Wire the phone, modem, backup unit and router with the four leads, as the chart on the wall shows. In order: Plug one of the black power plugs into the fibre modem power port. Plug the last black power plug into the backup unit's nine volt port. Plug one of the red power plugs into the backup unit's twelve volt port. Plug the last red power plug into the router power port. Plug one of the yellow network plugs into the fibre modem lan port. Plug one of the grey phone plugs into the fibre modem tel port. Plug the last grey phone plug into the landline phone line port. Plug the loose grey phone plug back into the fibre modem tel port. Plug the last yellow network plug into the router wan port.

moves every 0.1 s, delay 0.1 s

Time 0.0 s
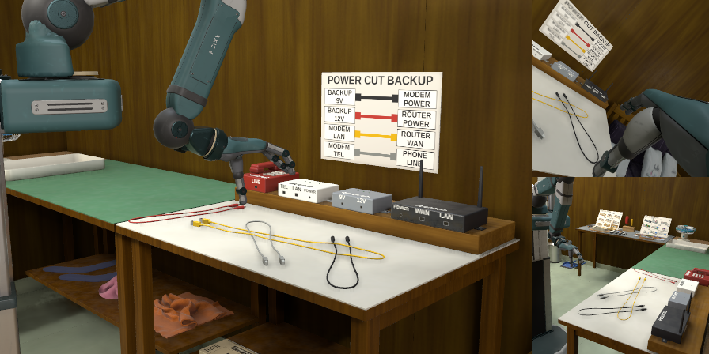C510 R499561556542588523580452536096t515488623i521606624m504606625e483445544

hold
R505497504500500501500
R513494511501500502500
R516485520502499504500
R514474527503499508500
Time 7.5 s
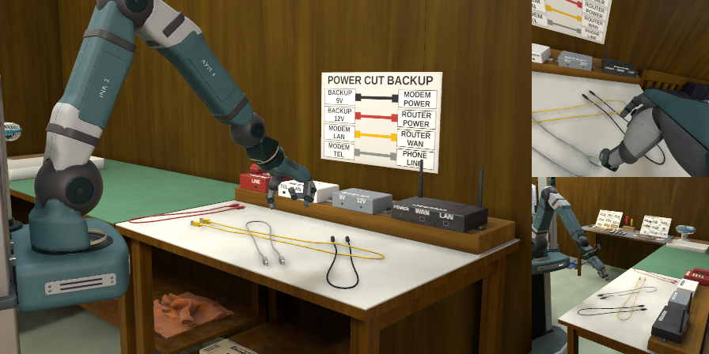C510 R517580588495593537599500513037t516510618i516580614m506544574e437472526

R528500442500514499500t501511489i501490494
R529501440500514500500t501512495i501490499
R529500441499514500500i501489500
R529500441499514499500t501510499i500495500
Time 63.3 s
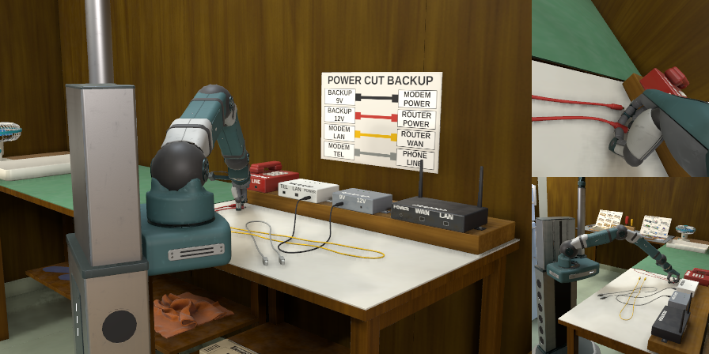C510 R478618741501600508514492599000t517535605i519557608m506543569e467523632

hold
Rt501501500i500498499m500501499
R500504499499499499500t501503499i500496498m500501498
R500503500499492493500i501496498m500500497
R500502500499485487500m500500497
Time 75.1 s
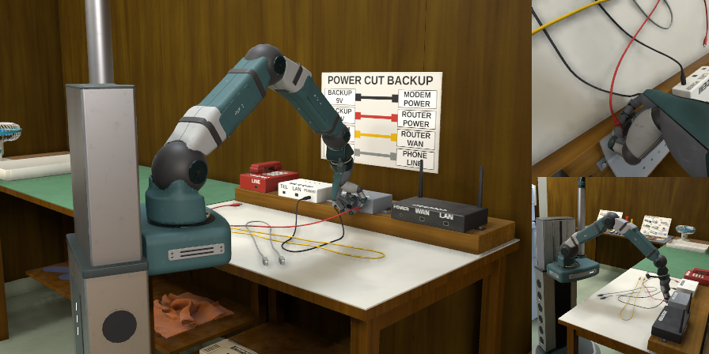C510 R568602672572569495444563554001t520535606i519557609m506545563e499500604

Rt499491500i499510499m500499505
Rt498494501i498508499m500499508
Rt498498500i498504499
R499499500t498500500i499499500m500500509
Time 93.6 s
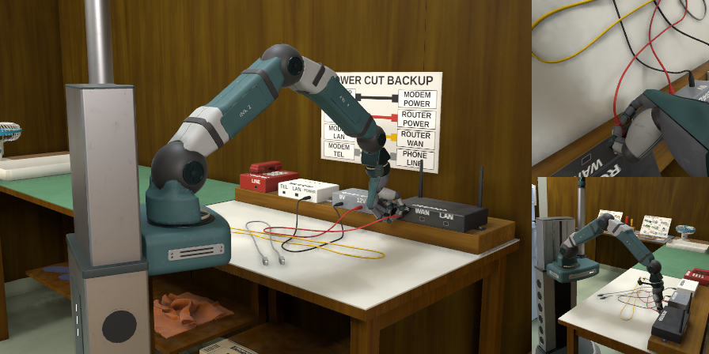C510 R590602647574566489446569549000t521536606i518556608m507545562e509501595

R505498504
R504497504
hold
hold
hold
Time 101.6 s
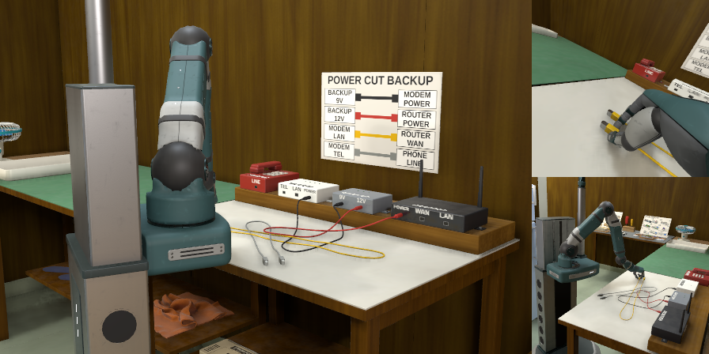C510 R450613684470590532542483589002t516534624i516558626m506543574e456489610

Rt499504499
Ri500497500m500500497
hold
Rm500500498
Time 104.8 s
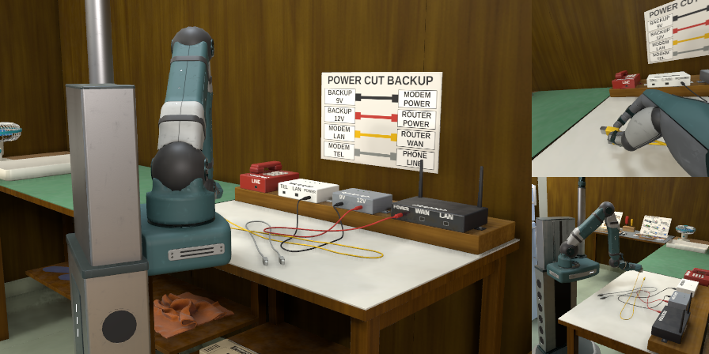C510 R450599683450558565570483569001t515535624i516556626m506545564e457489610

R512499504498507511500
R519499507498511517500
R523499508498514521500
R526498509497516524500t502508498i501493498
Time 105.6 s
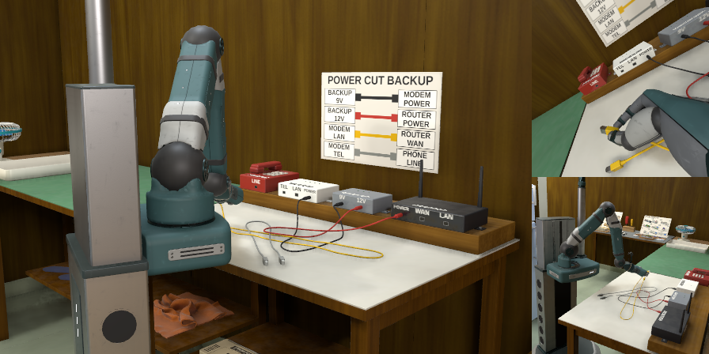C510 R468596691451531582586535538000t516535624i516556626m506545564e464489609

R531499510499519526500t501513496i502486495
R531500510499519526500t502515494i503485494
R531500511500519525500
R531501511500520525500
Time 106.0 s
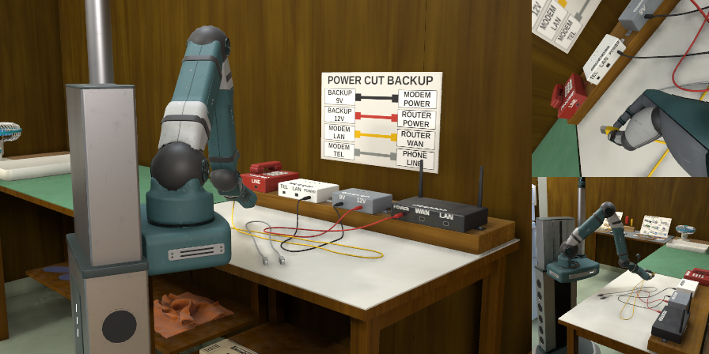C510 R480596696466516593574566515000t517535624i517556625m506545563e467489609

R532501512500520525500t501515495
R532501512500520525500
R533502513501521525500
R533503514501521524500
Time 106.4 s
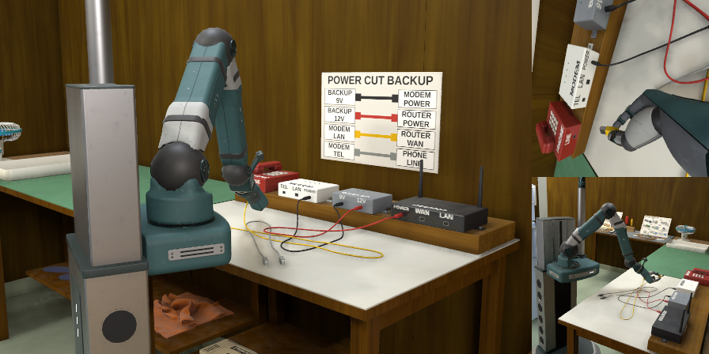C510 R494596702491507599547588498000t516535624i517556625m506545563e471491610

R532503515501521523500
R529503516501519520500
R525504516501516517500
R520504515501512512500
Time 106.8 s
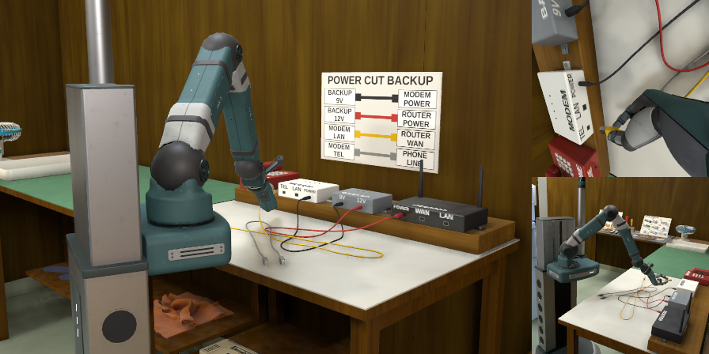C510 R506598708516506599518598491000t516535624i517556625m506545563e474494612

R514503512501508508500
R508501507500504504500t502510497i500490496
R503500502t502506499i500494498
Rt502506498i500494498
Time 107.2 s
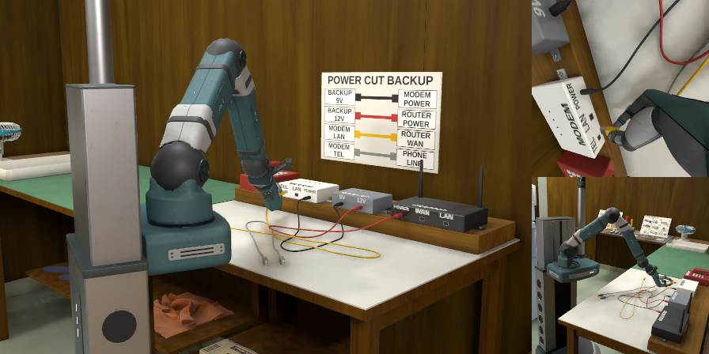C510 R510598712522507597509599491001t516535624i516556625m506545563e476496614

Rm500500501
hold
hold
hold
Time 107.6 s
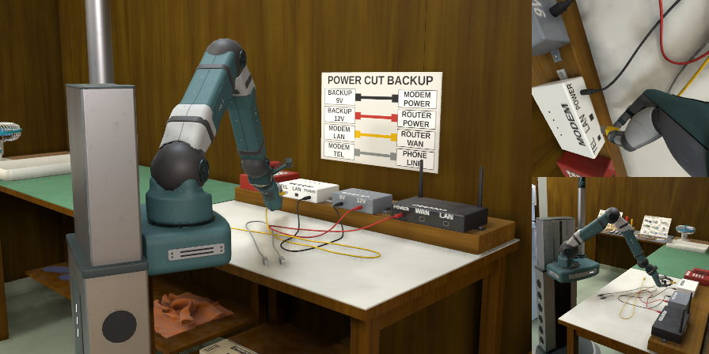C510 R510599712522507597510599490001t517535624i516556626m506545563e476496614

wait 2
R504502498500501500500
R509504497500502500500t501508498i501493498
R513505497500502500500m500500499
R514504498500503500500
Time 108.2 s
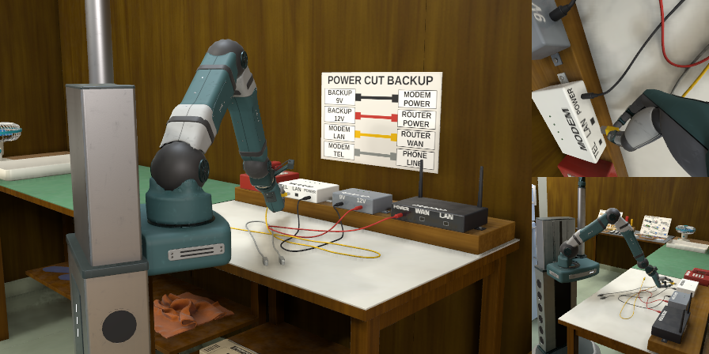C510 R513600711524507597509599490001t517535624i516557626m506545563e477497614

R511503500i501492497
R508501502
R504500502
R502500501
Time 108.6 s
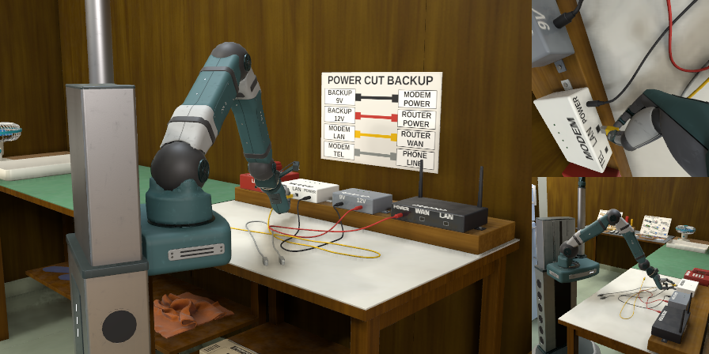C510 R517601711526507596509599490001t517535624i516556625m506545563e479498615

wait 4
R501499501
R502499502
R503500503
R503500503
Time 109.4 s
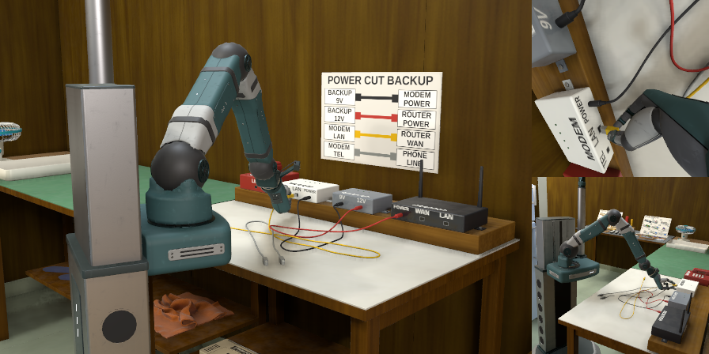C510 R517601712526507596509599490001t517535624i516556625m506545563e479499615

R503499503t500507498
R503499502
R503500502500500500500
R502500502t500508498i501491497
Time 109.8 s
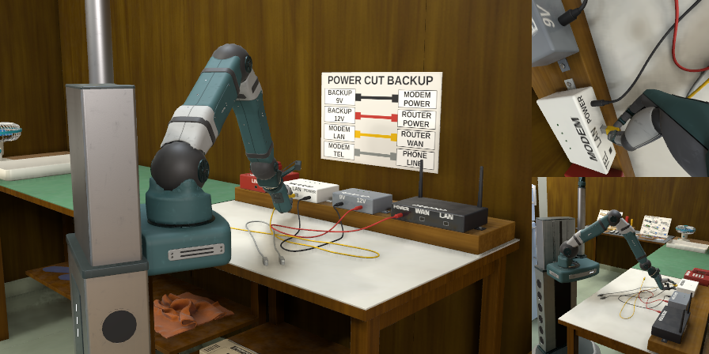C510 R519601713526507596509599490000t516535624i516556625m506545563e479499615

Rt501510497i502490496
R501499502t501512497i502488496
Rt501513496i502486495
Rt502515495i503485494
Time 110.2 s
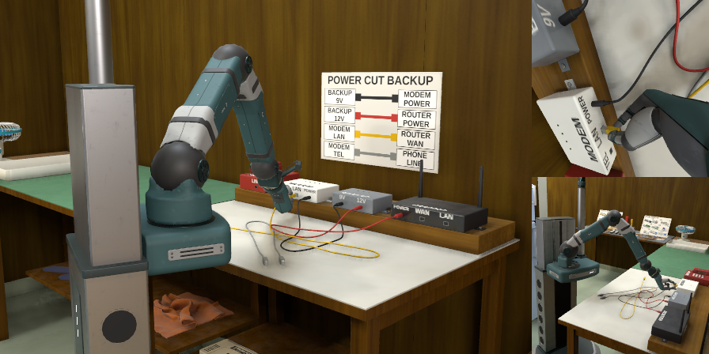C510 R519601713526507596509599490000t516536624i516557625m506545563e479499616

Rt502516494i503482493
hold
R502499501
R503499500
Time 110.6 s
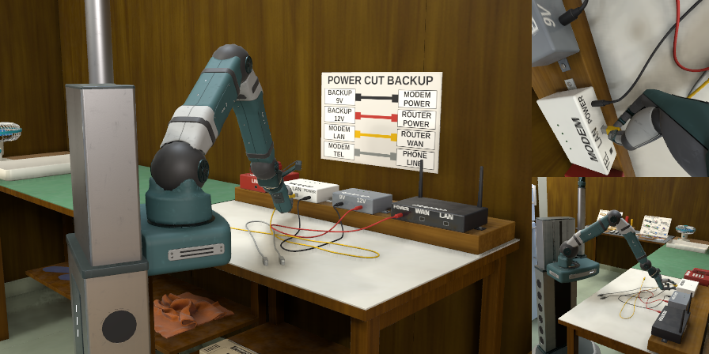C510 R519601713526507596509599490000t516536624i516557626m506545563e479499615

R504499499500501500500
R504499499
R503499499
hold
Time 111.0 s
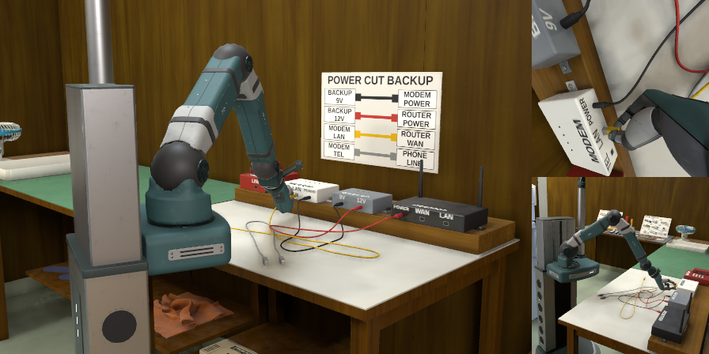C510 R520601712527508596509599490000t516537624i516557626m506545563e480499615

hold
hold
R501499502t503522490i505475488
R501499503t503525489i505473486
R502499503i506472486
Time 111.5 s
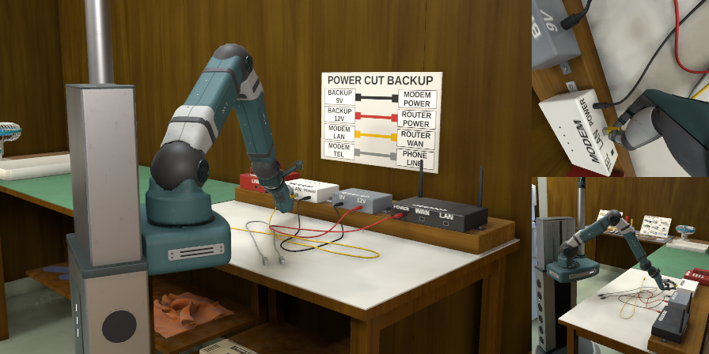C510 R519600713527508596509599490000t516537623i516557626m506545563e480499615

R504498504t503525489
R505498505
R506498506
R506498506
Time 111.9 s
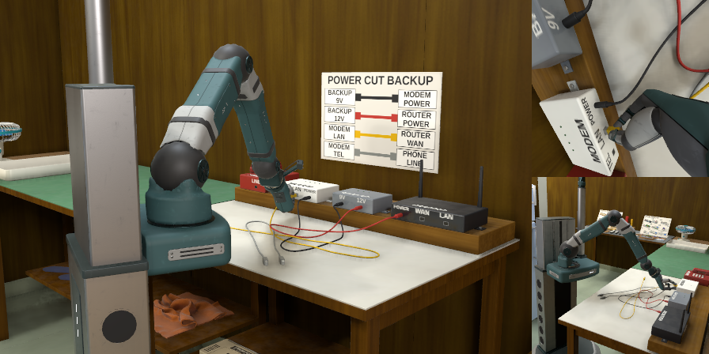C510 R520600713527508596509599489000t516537624i516556625m506545563e480500615

R506498506
R507498507
hold
R506498507
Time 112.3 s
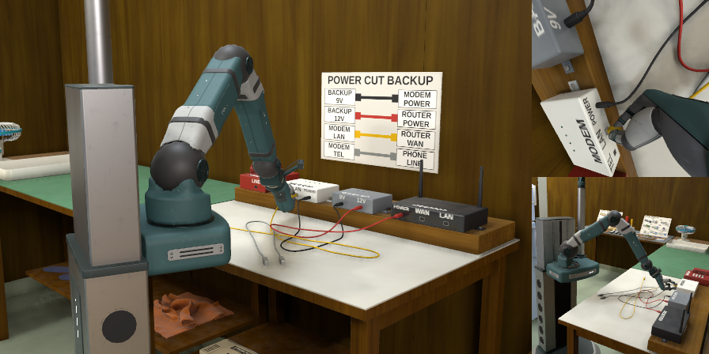C510 R521600714527508596509599489000t515537623i516556625m506545563e480500616

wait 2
R504499506t503526488i506471485
R502499505
hold
R503499506
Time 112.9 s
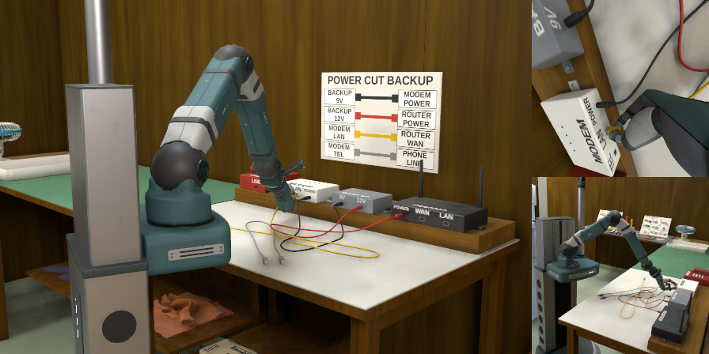C510 R521600714527508596509599489000t515537623i516556625m506545563e480500616

R504499506
R505499507
hold
R505499508
hold
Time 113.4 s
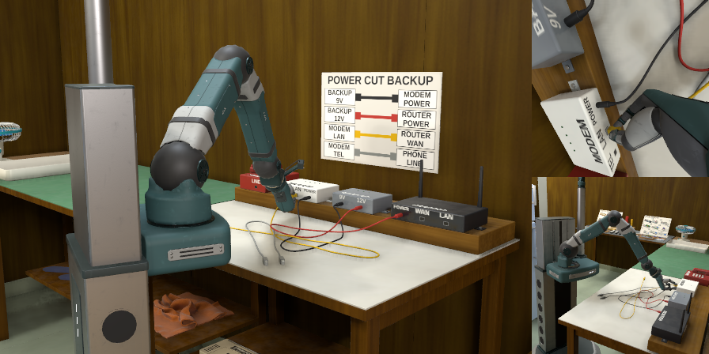C510 R521600714527508596509599489000t515537623i516556625m506545563e480500616

hold
hold
R503499506t503527488i506470485
R502499506
hold
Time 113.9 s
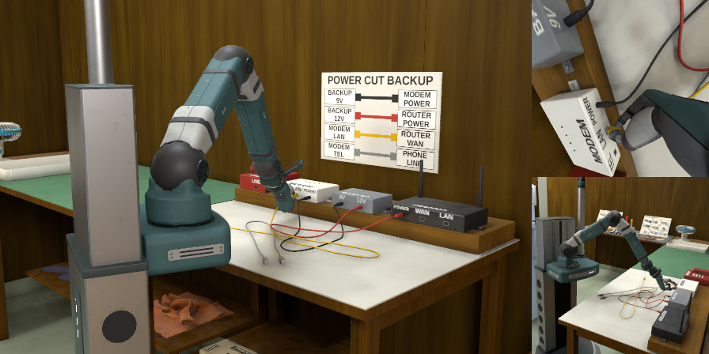C510 R521600714527508596509599489000t515537623i516557626m506545563e480500616

hold
R504500507
R505500508
R505499508
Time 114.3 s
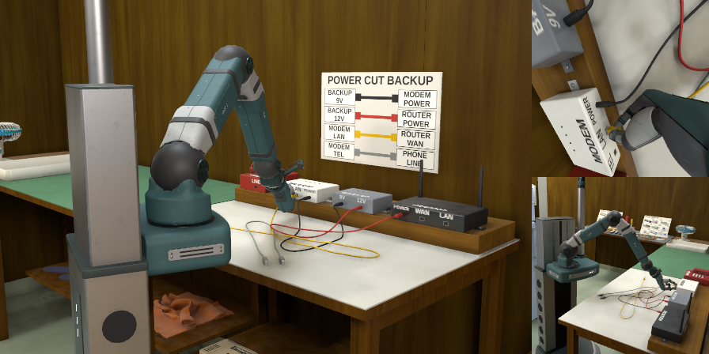C510 R521600714527508596509599489000t515537623i516557626m506545563e480500616

hold
R504499507
hold
hold
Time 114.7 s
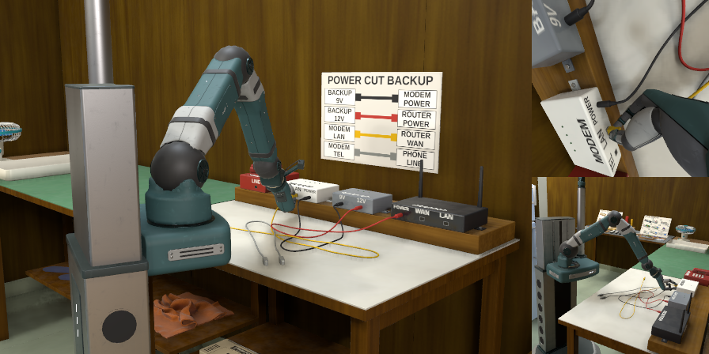C510 R521600715527508596509599489000t515537623i516557626m506545563e480500616

hold
R501500503
R499500499t502521491i504476489
R499500499t500507498i501492497
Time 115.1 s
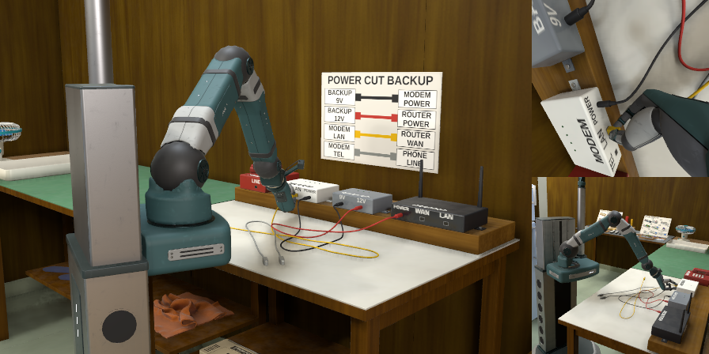C510 R521600714527508596509599490000t516537623i516557626m506545563e480500616

Rt499499500i499501500
Rt499497500i499503500
Rt499495500i499504500
Rt499492500i499508499m500499505
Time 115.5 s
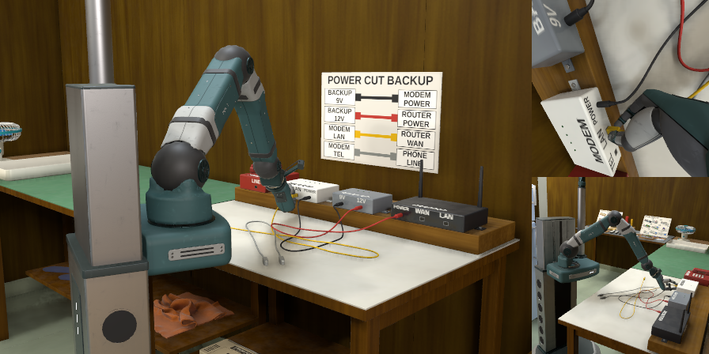C510 R521600714527507596509599490004t516534624i516560626m506545563e480500616

Rm500499504
Rt500497501i500504500m500499508
R499500498
R496498488m500501504
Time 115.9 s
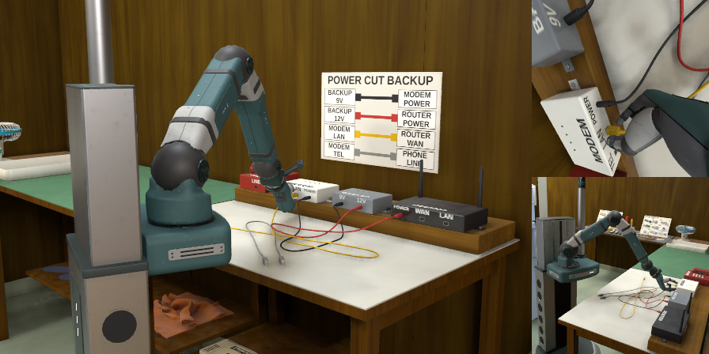C510 R521600714527507596509599490012t515528624i515567626m506543570e480500616

R492495475m500500502
R486488464500499499500m500500502
R482483461499497497500m500500502
R484482469496490490500t500499500m500500502
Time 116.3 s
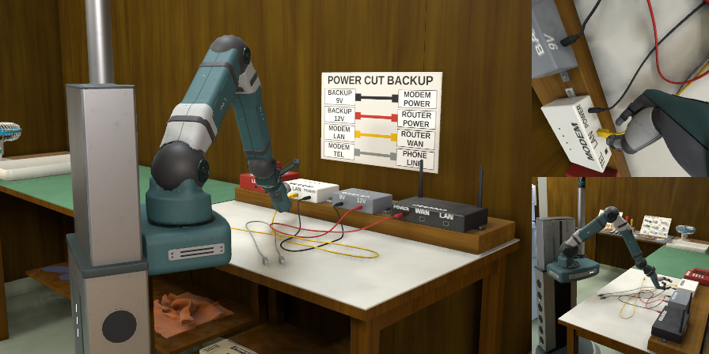C510 R515596701526507596511599489012t515528625i515566626m506543573e477491608

R490486480492484482500
R496490490490480478500
R499493494490480477500
R500494496490480477500
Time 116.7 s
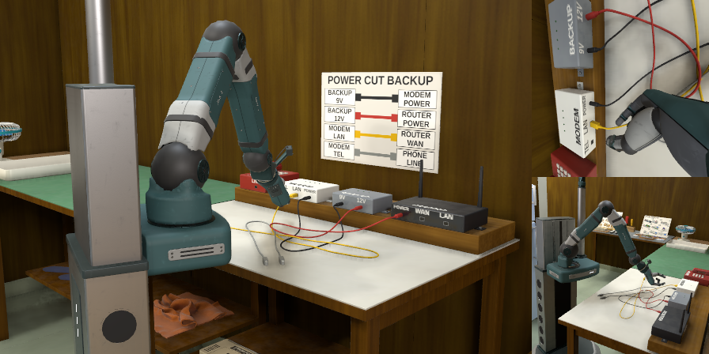C510 R512592695504516599542589484012t515527625i515566626m506543574e476486603

R501494497490480477500
R501494499490480477500
R501495499490480477500
R501495500490480478500
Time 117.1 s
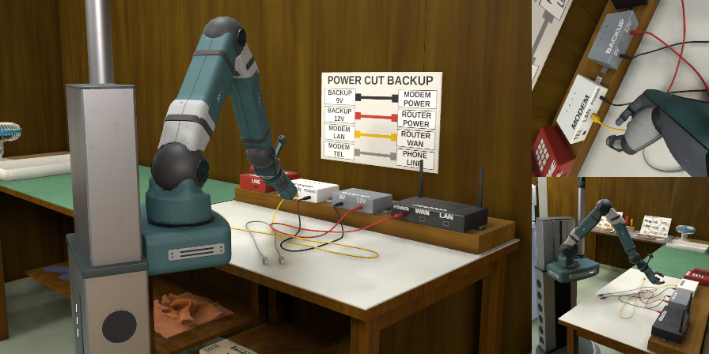C510 R511590694483532593572568490012t515527625i515566626m506543574e476484600

R501494500490479478500
R501494500490479478500
R501495501489479478500
R500496502489479478500
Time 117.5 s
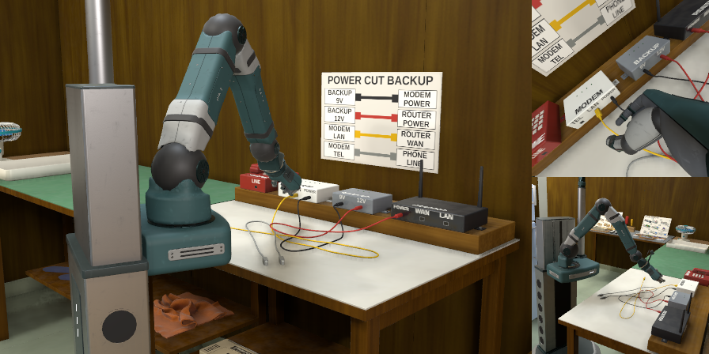C510 R511589694470553579591541506012t515527625i515566626m506543574e476483598

R500495502490479479500
R500495502490479479500
R499495502490478479500
R499496502490478479500
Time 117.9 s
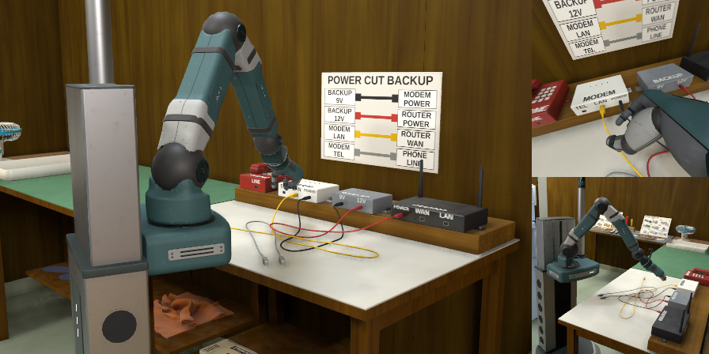C510 R511588694468573560594515531012t515527625i515566626m506543574e476482597

R498496502490478479500
R499496502490478479500
R498496503490477479500
R498497502490477479500
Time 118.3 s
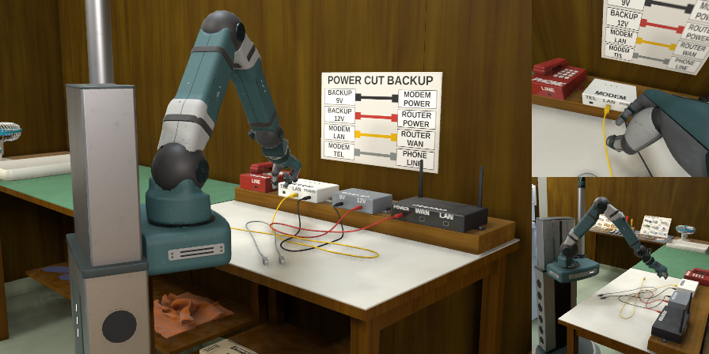C510 R511587694477589539581495559012t515527625i515566626m506543574e475482596

R497497502490478480500
R497497502490478480500
R497497502490477480500
R498497502491477479500
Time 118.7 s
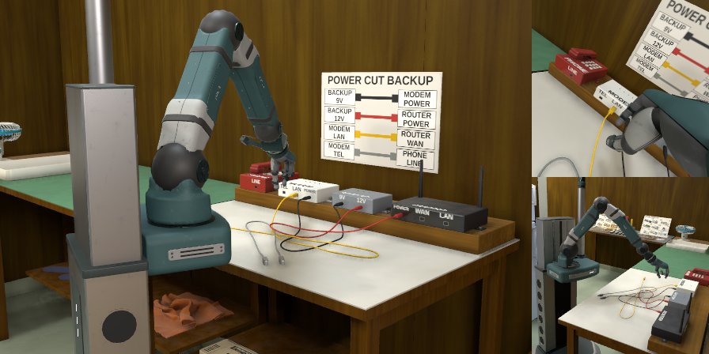C510 R511586694495598521554485583012t515527625i515566626m506543574e475482597

R497498501491477480500
R497498501491477480500
R497498501491477480500
R497498501493480482500
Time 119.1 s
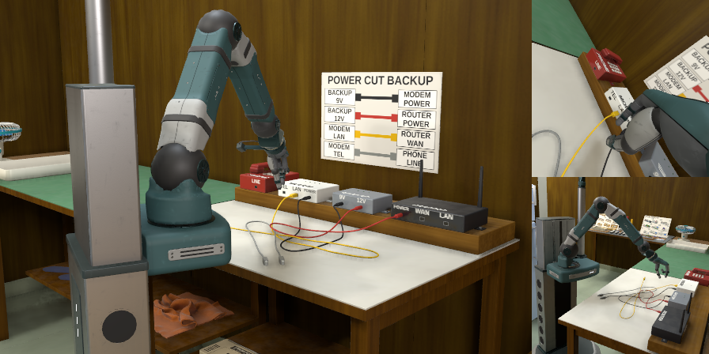C510 R511585694519598511520486597012t515527625i515566626m506543574e473481597

R497499500494484486500
R498499500495488490500
R499499500497492493500
R499500500499496496500
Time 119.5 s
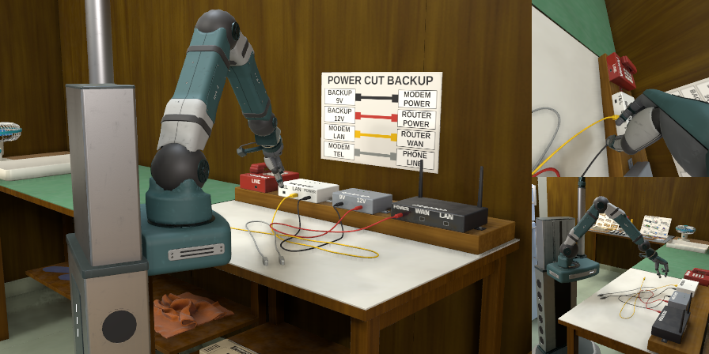C510 R511585694533594509499491600012t515527625i515566626m506543574e473481597

R499500500
hold
hold
R500500500500500500500 B500500499
B498500494
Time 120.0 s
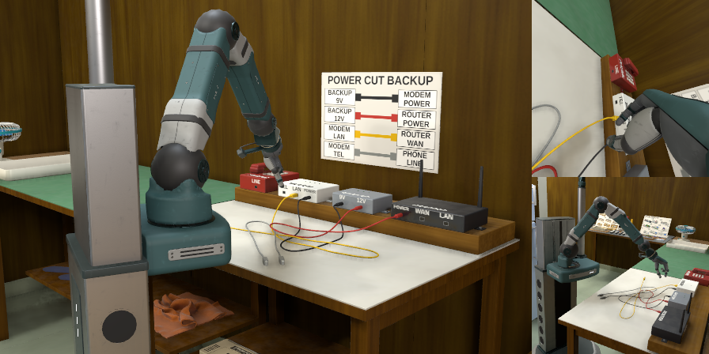C510 R511585694534594509498491600012t515527625i515566626m506543574e472481597

B495500487
B492500478
R501499499 B489500469
B486501461
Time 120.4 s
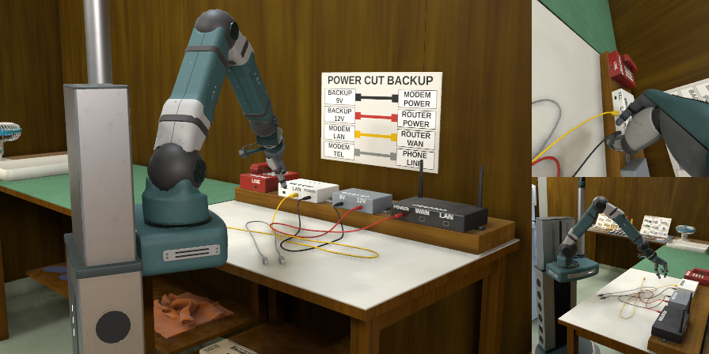C510 R515585690534594507502491600012t515527625i515566626m506543574e472481594

B484501454
B482501448
B479501442
R500500499 B477502435
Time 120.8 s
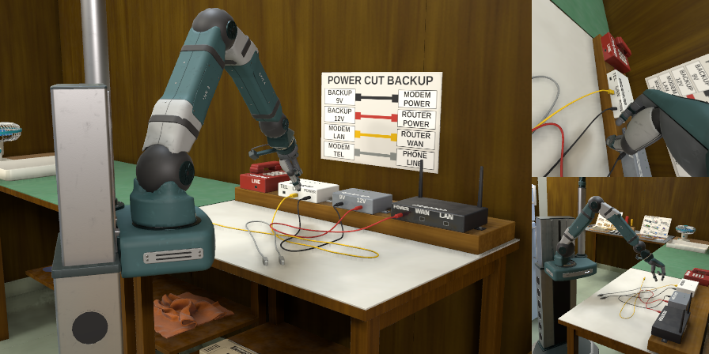C510 R526585677535594503515491598012t515527625i515566626m506543574e471481587

R500500499 B475502428
B473502424
R501500500 B470503420
B469503415
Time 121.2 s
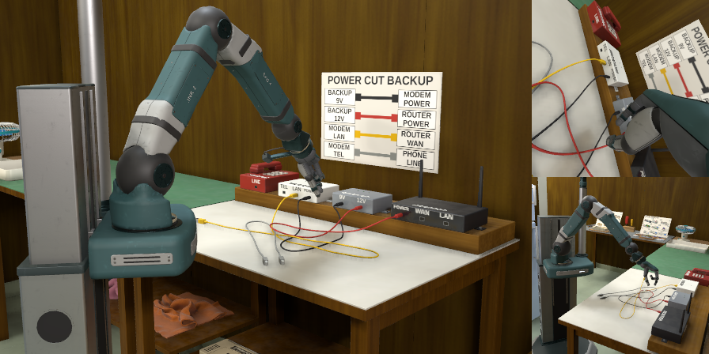C510 R539585654535594496534491594012t515527625i515566626m506543574e468481577

B468504412
B467504410
R500500499 B466504410
R500500499500500500500 B466504410
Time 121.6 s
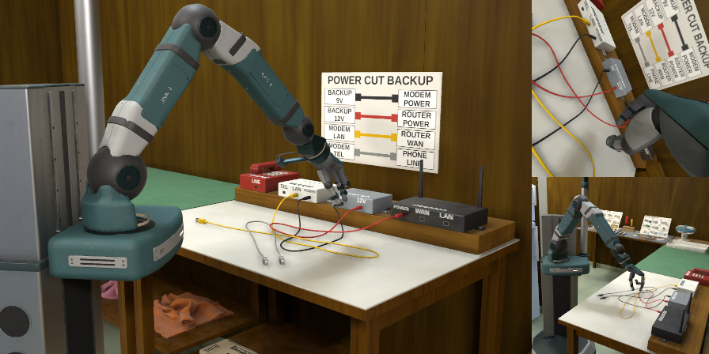C510 R550585623533594487556491582012t515527625i515566626m506543574e462481566

B465504409
R500500500 B465504410
B465504411
B466504413
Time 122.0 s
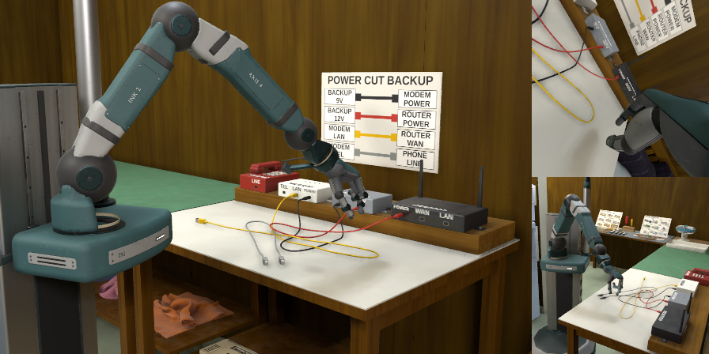C510 R552585588529594479576491565012t515527625i515566626m506543574e452481556

B466504415
B467504417
B468504421
B469504424
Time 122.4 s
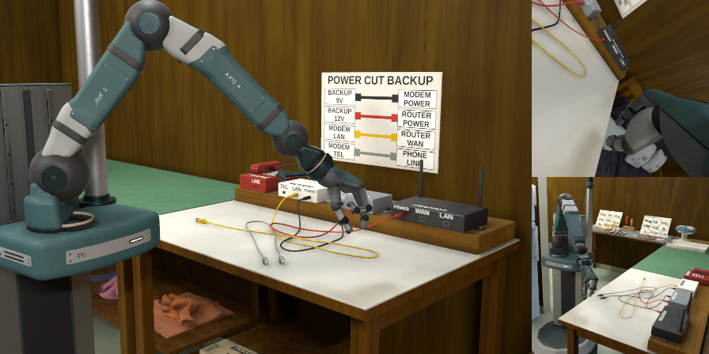C510 R545585555523594473589491544012t515527625i515566626m506543574e441481549

B471503428
B473503433
B474503436
R500500500 B476503440
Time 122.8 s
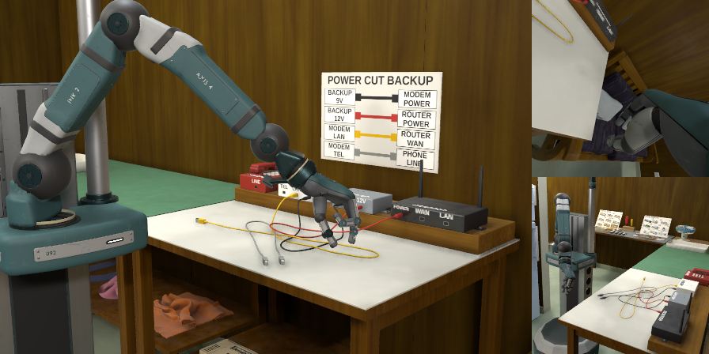C510 R534585530516594469597491525012t515527625i515566626m506543574e430481545

B478503447
B481502452
B483502459
R500500500 B486502465
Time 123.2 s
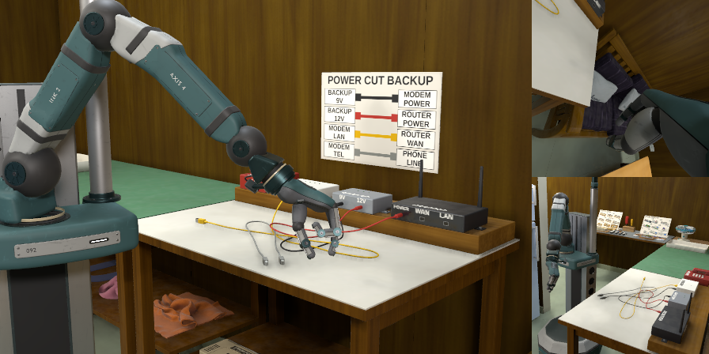C510 R522585514512594467599491510012t515527625i515566626m506543574e422481544

B488502470
R501500500 B491502477
R501500500 B494502483
R500500501 B497502491
